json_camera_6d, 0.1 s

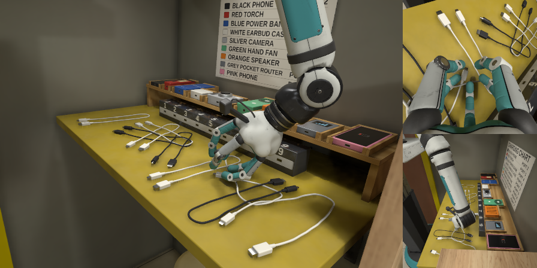R 48 63 615, -62 59 52, 63 -3 78, 41, tips 0 -29 147, 27 -9 146, 17 23 147, -17 23 147, -27 -9 147. Base. Camera 300, 5 -94 -34
{"arm": {"position": [0.048, 0.063, 0.615], "rotation": [-0.475, -0.806, 0.354, 0.627, -0.027, 0.779], "gripper": 0.041, "thumb": [0.000, -0.029, 0.147], "index": [0.027, -0.009, 0.146], "middle": [0.017, 0.023, 0.147], "ring": [-0.017, 0.023, 0.147], "little": [-0.027, -0.009, 0.147]}, "base": [0.000, 0.000, 0.000]}

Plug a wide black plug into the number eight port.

{"arm": {"position": [0.046, 0.069, 0.618], "rotation": [-0.473, -0.807, 0.354, 0.628, -0.027, 0.778], "gripper": 0.041, "thumb": [0.000, -0.029, 0.147], "index": [0.027, -0.009, 0.146], "middle": [0.017, 0.023, 0.147], "ring": [-0.017, 0.023, 0.147], "little": [-0.027, -0.009, 0.147]}, "base": [0.000, 0.000, 0.000]}
